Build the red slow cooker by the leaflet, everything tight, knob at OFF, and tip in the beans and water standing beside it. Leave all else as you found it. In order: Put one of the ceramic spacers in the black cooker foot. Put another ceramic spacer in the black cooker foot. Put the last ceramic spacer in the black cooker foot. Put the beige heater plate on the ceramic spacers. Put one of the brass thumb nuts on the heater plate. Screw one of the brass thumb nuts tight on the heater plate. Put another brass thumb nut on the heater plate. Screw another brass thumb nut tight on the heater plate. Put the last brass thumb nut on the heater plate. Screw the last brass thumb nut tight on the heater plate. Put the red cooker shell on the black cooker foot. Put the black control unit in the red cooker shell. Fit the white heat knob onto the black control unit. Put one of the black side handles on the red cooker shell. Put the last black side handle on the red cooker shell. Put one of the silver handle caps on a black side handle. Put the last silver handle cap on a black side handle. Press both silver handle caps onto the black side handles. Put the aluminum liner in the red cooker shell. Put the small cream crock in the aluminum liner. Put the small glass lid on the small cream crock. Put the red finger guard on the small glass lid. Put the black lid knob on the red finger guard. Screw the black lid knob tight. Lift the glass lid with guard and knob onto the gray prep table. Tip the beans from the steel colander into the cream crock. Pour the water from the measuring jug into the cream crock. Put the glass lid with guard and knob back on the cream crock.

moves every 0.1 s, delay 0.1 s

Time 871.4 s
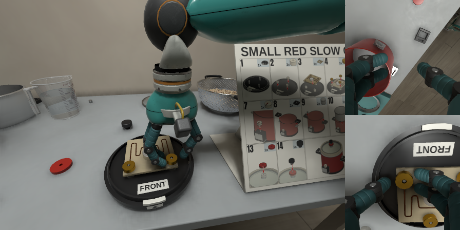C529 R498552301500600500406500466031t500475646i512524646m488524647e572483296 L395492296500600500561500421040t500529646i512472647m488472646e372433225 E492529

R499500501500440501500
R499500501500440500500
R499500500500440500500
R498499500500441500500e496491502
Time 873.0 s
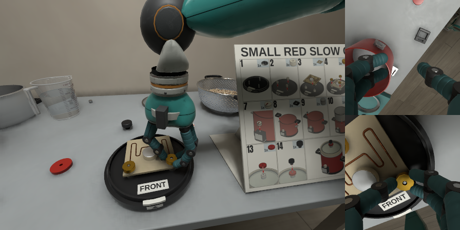C529 R497554301500600500596500471015t500484644i512517645m488517646e569475297 L395492296500600500561500421040t500529646i512472647m488472646e373433225 E492529

R501499501500558500500t500511496i500492497m500490496
R502499501500559500500t500512495i500491497m500489496
R502499500500560500500t500514494i500490496m500488495e503503500
R502499500500559500500t500515493i500489496m500486495
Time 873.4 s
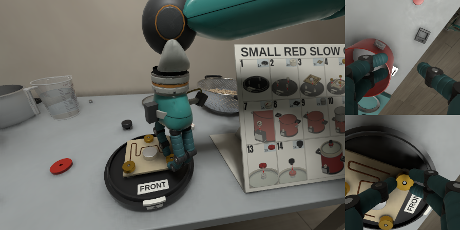C529 R497554301500600500549500413015t500484644i512516645m488517646e571478297 L395492296500600500561500421040t500529646i512472647m488472646e373433225 E492529

R502499500500559500500t500516493i500488496
R501499499500560500500t500517493i500487496m500485495
R501499499500560499500t500516493
R501499498500560500500i500488496m500486495
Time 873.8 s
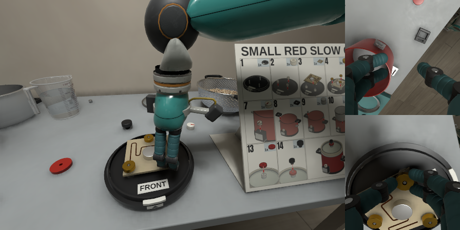C529 R498553301499600500465500406014t500485644i512516646m488517646e572480296 L395492296500600500561500421040t500529646i512472647m488472646e372433225 E492529

R501499498500560500500t500514494i500489496m500487495e502505498
R501500498500559500500t500512495i500491497m500489496
R500500498500559500500t500511496i500492497m500490496
R500500498500559500500t500510496i500493497
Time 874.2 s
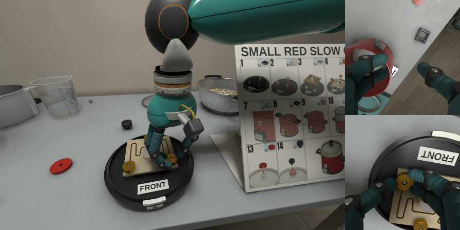C529 R498554301499600500402499478015t500484644i512516646m488516646e573485295 L395492296500600500561500421040t500529646i512472647m488472646e373433225 E492529

R500500498500559500500m500491497
R500500498500560500500t500509496i500494498m500492497e501507498
R500499499500560500500t500509497
R499499499500559500500
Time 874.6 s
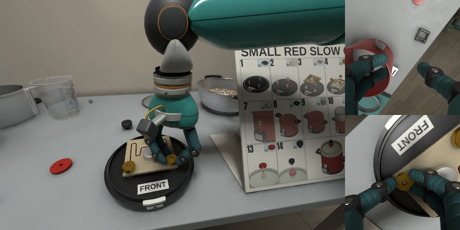C529 R498553300499600500421499561015t500484644i512516646m488517646e573489294 L395492296500600500561500421040t500529646i512472647m488472646e373433225 E492529

R499500499500559500500
R499500499500560500500
R499500499500559500500t500508497i500494498e499510497
R499500500500559500500t500507497m500492497
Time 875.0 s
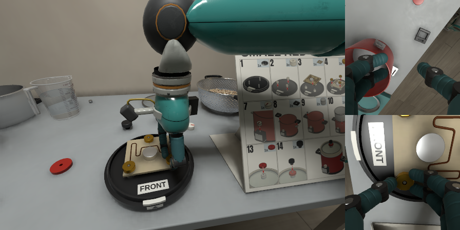C529 R497553300499600500496500600015t500484645i512517646m488517646e573494293 L395492296500600500561500421040t500529646i512472647m488472646e373433225 E492529

R499500500500559499500i500495498
R500500500500560499500t500506498m500493498
R500500500500559500500t500507497
R500500500501555500500t500506498m500495498e499511496
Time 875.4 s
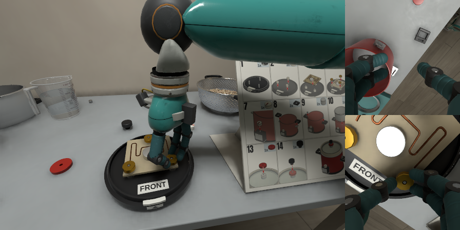C529 R497553300500600500574501567016t500484645i512517646m488517646e572500290 L395492296500600500561500421040t500529646i512472647m488472646e373433225 E492529

R500500500500537500500t500502499i500499499m500498499
R500500500500517500500t500499500i500501500m500501500
R501500499500505499500t500498500i500503500m500502500
Rt500497500i500504500m500504500
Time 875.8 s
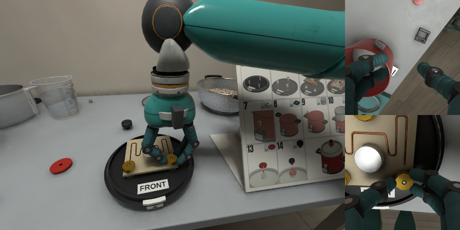C529 R497553301499600500596501528017t500483645i512517646m488517646e572501290 L395492296500600500561500421040t500529646i512472647m488472646e372433225 E492529

R500500500t500496500i500505500m500505500
Rt500495500i500505500
Ri500503500m500503500
R500499500500491501500
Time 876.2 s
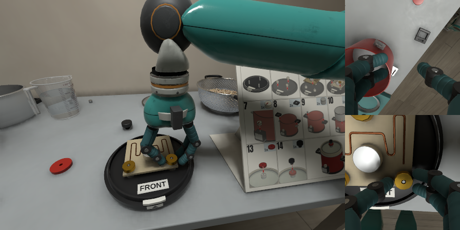C529 R497553300500600500596500527028t500477645i512523646m488522646e571501290 L395492296500600500561500421040t500529646i512472647m488472646e372433225 E492529

R500498500500469501500
R500497500500451500500
R500498500500444500500i500500501
R500499500500443500500
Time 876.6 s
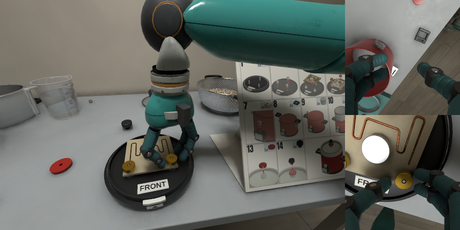C529 R497553300500600500578500563030t500476645i512524646m488523646e572499291 L395492296500600500561500421040t500529646i512472647m488472646e372433225 E492529

R501500500500442500500e502485505
R501500500500442500500
R501500500499442500500
R502500500499442500500
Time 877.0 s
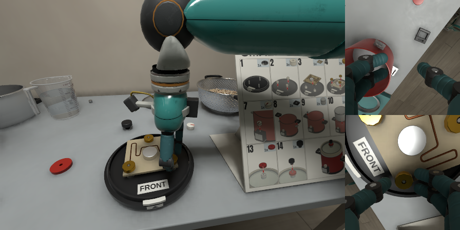C529 R497553300500600501504500600030t500476645i512524647m488523646e572493293 L395492296500600500561500421040t500529646i512472647m488472646e372433225 E492529

R501499501499443501500
R501499501500443501500e501487504
R501500501500442500500
R501500501500442500500
